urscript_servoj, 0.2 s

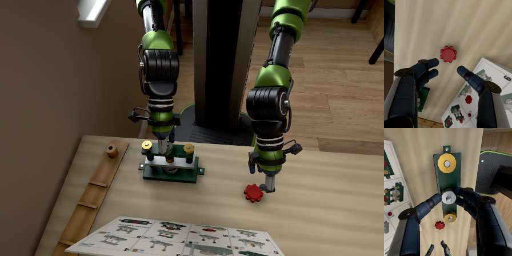R joints -28 3 78 -13 -42 -160, 497 -20 898, 0 0 -100, -97 -25 0, 22, tips 0 -21 145, 12 18 147, -12 20 147. L joints -1 -1 76 -28 -42 -135, 498 249 859, 0 0 -100, 88 48 0, 35, tips 0 26 145, 12 -26 147, -12 -26 147. Torso joints 842. Base. Camera 869 190 1542, -56 -20 -80, -31 95 -2
servoj([-0.4854, 0.0586, 1.3570, -0.2200, -0.7411, -2.7973]) # right
rq_move(210) # right
set_thumb([0.000, -0.021, 0.145]) # right
set_index([0.012, 0.018, 0.147]) # right
set_middle([-0.012, 0.020, 0.147]) # right
servoj([-0.0152, -0.0115, 1.3207, -0.4857, -0.7365, -2.3630]) # left
rq_move(184) # left
set_thumb([0.000, 0.026, 0.145]) # left
set_index([0.012, -0.026, 0.147]) # left
set_middle([-0.012, -0.026, 0.147]) # left
set_torso([0.842])
set_base([0.000, 0.000, 0.0000])

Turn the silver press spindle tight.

servoj([-0.5260, 0.0761, 1.3365, -0.4454, -0.8340, -2.4146]) # right
rq_move(240) # right
set_thumb([0.000, -0.018, 0.144]) # right
set_index([0.012, 0.015, 0.145]) # right
set_middle([-0.012, 0.015, 0.146]) # right
set_index([0.012, -0.025, 0.147]) # left
set_middle([-0.012, -0.026, 0.146]) # left
